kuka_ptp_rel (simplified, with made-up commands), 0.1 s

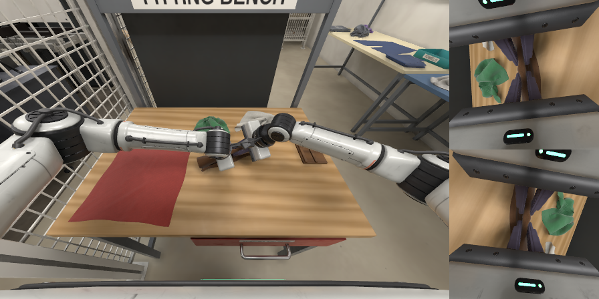R joints 64 35 -78 97 60 -56 -51, 557 -46 893, 39 41 -82, 80 29 52, 15. L joints 81 16 -102 98 44 -72 20, 542 -2 892, 56 -8 -82, -80 -29 -52, 15. Torso joints 402. Base. Head 0 49. Camera 148 0 1368, 66 0 -75, 0 -100 0

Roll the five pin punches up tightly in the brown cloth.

R: PTP_REL {A1 -1.15, A2 0.95, A3 0.06, A4 1.37, A5 -2.68, A6 1.79, A7 1.11}
R: GRIP(8.0)
L: PTP_REL {A1 -0.35, A2 -0.28, A3 -0.73, A4 0.80, A5 -2.43, A6 -0.85, A7 1.59}
L: GRIP(7.7)
